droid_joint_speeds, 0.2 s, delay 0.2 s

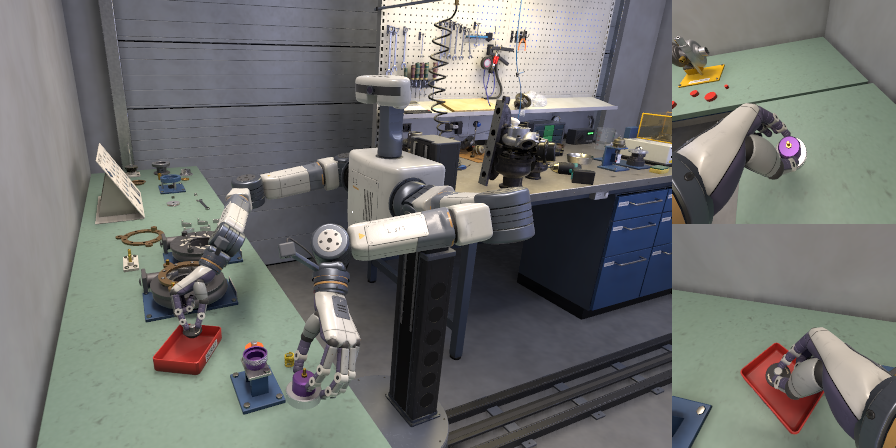R joints 83 7 -93 75 -134 51 -77, 663 145 904, 8 54 -84, 99 -14 0, 5, tips 15 31 124, 16 56 126, 6 45 66, -10 41 59, -21 40 53. L joints -28 109 22 106 60 -80 139, 533 552 1010, 48 4 -87, 13 -99 3, 41, tips 16 -22 125, 21 -68 126, 4 -88 125, -12 -89 122, -27 -88 109. Torso joints 636. Base. Camera 767 1129 1503, -41 -84 -35, -90 43 2

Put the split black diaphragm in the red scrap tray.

[-0.19, -0.03, -0.09, -0.10, -0.22, -0.14, 0.11, 1.00, 0.000, 0.000, 0.000, 0.000, 0.000, 0.000, 0.000, 0.000, 0.000, 0.000, 0.000, 0.000, 0.000, 0.000, 0.000, 0.01, -0.01, 0.00, 0.01, 0.00, -0.01, 0.00, 0.72, 0.000, 0.000, 0.000, 0.000, 0.000, 0.000, 0.000, 0.000, 0.000, 0.000, 0.000, 0.000, 0.000, 0.000, 0.000, 0.000, 0.000, 0.000, 0.00]
